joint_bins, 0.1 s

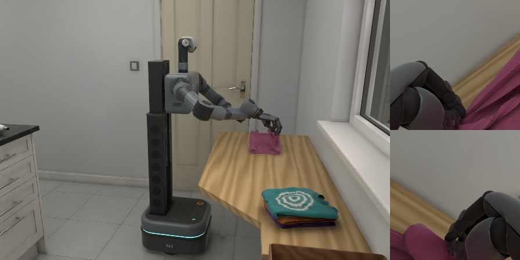R joints 48 62 -65 115 13 -66 86, 640 -168 102, 32 -3 -95, 94 -12 32, 0, tips 16 47 120, 24 58 125, 6 57 125, -13 50 121. L joints 30 48 -56 108 -12 -59 81, 631 129 43, 45 0 -89, -89 -1 -45, 0, tips 15 -49 120, 24 -53 123, 6 -57 125, -13 -50 121. Torso joints 599. Base. Camera 552 -2085 614, -19 95 -26, 98 20 0

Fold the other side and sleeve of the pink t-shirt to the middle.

125 125 126 129 118 120 135 0 128 128 128 128 128 128 128 128 128 128 128 128 126 128 128 128 125 129 130 0 128 128 128 128 128 128 128 128 128 128 128 128 128 128 128 128
